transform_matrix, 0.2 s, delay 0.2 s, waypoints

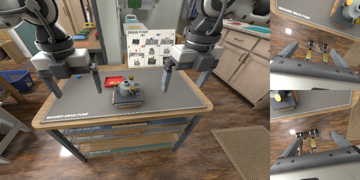R 343 -208 259, 0 0 -100, 0 -100 0, 110. L 385 114 249, 0 0 -100, 0 -100 0, 110. Base. Camera 119 -14 467, 73 -13 -67, -18 -98 0
right matrix: 1.000 0.000 0.004 0.343 0.000 -1.000 -0.001 -0.208 0.004 0.001 -1.000 0.259; gripper: 0.110
left matrix: 1.000 0.002 0.004 0.385 0.002 -1.000 -0.001 0.114 0.004 0.001 -1.000 0.249; gripper: 0.110
base: 0.000 0.000 0.000

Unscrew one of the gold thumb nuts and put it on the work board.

right matrix: 1.000 0.000 0.000 0.346 0.000 -1.000 0.000 -0.208 0.000 0.000 -1.000 0.258
left matrix: 1.000 0.002 0.001 0.388 0.002 -1.000 0.000 0.113 0.001 0.000 -1.000 0.248
base: 0.085 -0.003 -0.091
